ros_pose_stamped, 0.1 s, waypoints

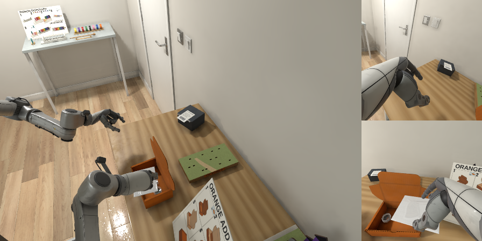R 561 -90 183, 19 45 -87, 96 -28 6, 45, tips 12 9 134, 16 91 135, 7 48 68, -11 46 61. L 559 300 151, 63 -44 -65, -57 -82 0, 31, tips 13 -18 134, 16 -83 135, 7 -48 80, -11 -43 71. Base. Camera 497 -608 908, 30 69 -66, 90 -43 -4
right_pose: {position: {x: 0.5610, y: -0.0897, z: 0.1830}, orientation: {x: -0.769, y: -0.587, z: -0.220, w: 0.126}}
right_gripper: {position: 0.0446}
right_thumb: {thumb_x: 0.0117, thumb_y: 0.0089, thumb_z: 0.1340}
right_index: {index_x: 0.0161, index_y: 0.0913, index_z: 0.1354}
right_middle: {middle_x: 0.0068, middle_y: 0.0480, middle_z: 0.0681}
right_ring: {ring_x: -0.0110, ring_y: 0.0459, ring_z: 0.0607}
left_pose: {position: {x: 0.5588, y: 0.3003, z: 0.1508}, orientation: {x: 0.865, y: -0.273, z: 0.402, w: 0.126}}
left_gripper: {position: 0.0312}
left_thumb: {thumb_x: 0.0132, thumb_y: -0.0180, thumb_z: 0.1340}
left_index: {index_x: 0.0159, index_y: -0.0833, index_z: 0.1355}
left_middle: {middle_x: 0.0071, middle_y: -0.0475, middle_z: 0.0801}
left_ring: {ring_x: -0.0105, ring_y: -0.0431, ring_z: 0.0714}
base: {forward: 0.0000, left: 0.0000, turn_left: 0.000}

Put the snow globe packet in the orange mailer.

right_pose: {position: {x: 0.5553, y: -0.0361, z: 0.1308}, orientation: {x: -0.730, y: -0.662, z: -0.129, w: 0.113}}
right_gripper: {position: 0.0305}
right_thumb: {thumb_x: 0.0126, thumb_y: 0.0172, thumb_z: 0.1336}
right_index: {index_x: 0.0169, index_y: 0.0831, index_z: 0.1348}
right_middle: {middle_x: 0.0068, middle_y: 0.0476, middle_z: 0.0689}
right_ring: {ring_x: -0.0110, ring_y: 0.0452, ring_z: 0.0619}
left_pose: {position: {x: 0.5584, y: 0.2998, z: 0.1507}, orientation: {x: 0.865, y: -0.273, z: 0.402, w: 0.126}}
left_gripper: {position: 0.0319}
left_thumb: {thumb_x: 0.0131, thumb_y: -0.0179, thumb_z: 0.1340}
left_middle: {middle_x: 0.0071, middle_y: -0.0475, middle_z: 0.0800}
left_ring: {ring_x: -0.0105, ring_y: -0.0431, ring_z: 0.0713}
base: {forward: -0.0007, left: -0.0005, turn_left: 0.000}
